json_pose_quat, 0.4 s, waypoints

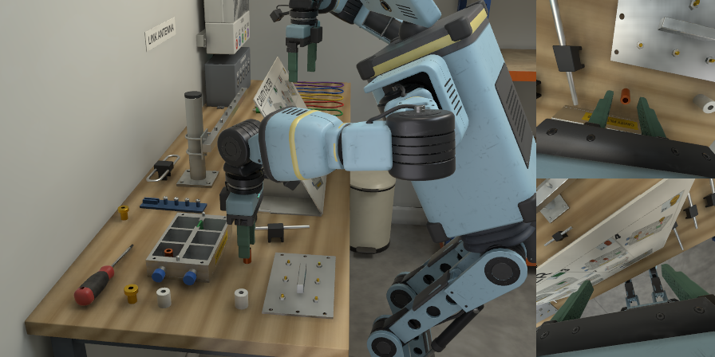R 379 52 1134, 0 0 -100, 0 -100 0, 110. L 286 546 919, 1 -1 -100, -28 96 -1, 40. Base. Camera -149 1353 1468, 40 -82 -41, -90 -43 -1
{"right": {"position": [0.379, 0.052, 1.134], "rotation": [0.000, 1.000, 0.000, 0.000], "gripper": 0.110}, "left": {"position": [0.286, 0.546, 0.919], "rotation": [0.002, -0.140, 0.990, -0.007], "gripper": 0.040}, "base": [0.000, 0.000, 0.000]}

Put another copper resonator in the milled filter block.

{"left": {"position": [0.286, 0.546, 0.912], "gripper": 0.000}}
